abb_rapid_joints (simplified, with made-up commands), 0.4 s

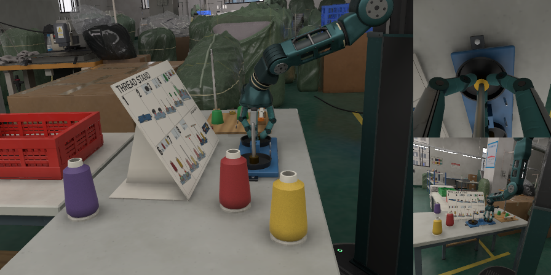R joints 31 -8 79 -40 -46 -115, 290 -189 780, 0 -4 -100, -28 96 -3, 19, tips 0 -19 151, 15 9 150, -15 9 150. Torso joints 834. Base. Camera 941 764 1145, -43 -85 -30, -88 47 -6
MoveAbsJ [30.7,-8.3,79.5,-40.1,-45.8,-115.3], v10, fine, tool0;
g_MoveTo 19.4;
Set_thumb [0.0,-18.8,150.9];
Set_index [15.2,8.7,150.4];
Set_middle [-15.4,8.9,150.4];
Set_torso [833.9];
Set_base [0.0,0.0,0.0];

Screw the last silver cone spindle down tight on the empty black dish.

MoveAbsJ [25.9,0.7,69.9,-43.4,-77.6,-73.5], v100, fine, tool0;
g_MoveTo 4.6;
Set_thumb [0.0,-6.6,145.2];
Set_index [1.4,-2.1,141.5];
Set_middle [-1.4,-2.1,142.5];
